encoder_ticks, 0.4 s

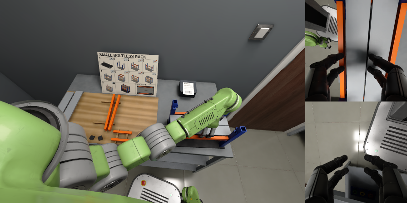R joints -20 -9 -11 53 151 45 95, 158 -221 516, -1 -21 -98, -31 93 -19, 40, tips 18 -28 147, 18 28 147, -18 28 147, -18 -28 147. L joints -41 14 55 34 127 137 7, 459 -126 968, -5 7 -100, 95 31 -2, 60, tips 18 38 147, 18 -38 147, -18 -38 146, -18 38 147. Torso joints 789. Base. Head 20 55. Camera 100 23 1625, 54 20 -82, 34 -94 0
1819,1945,1923,2647,3761,2559,3126,40,18,-28,147,18,28,147,-18,28,147,-18,-28,147,1580,2206,2678,2430,3495,3604,2129,60,18,38,147,18,-38,147,-18,-38,146,-18,38,147,789,0,0,2048,2275,2673

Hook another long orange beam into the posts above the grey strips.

1819,1945,1923,2647,3761,2559,3126,40,18,-28,147,18,28,147,-18,28,147,-18,-28,147,1581,2207,2709,2414,3472,3635,2105,60,18,37,147,18,-38,147,-18,-38,146,-18,38,147,789,0,0,2048,2275,2673
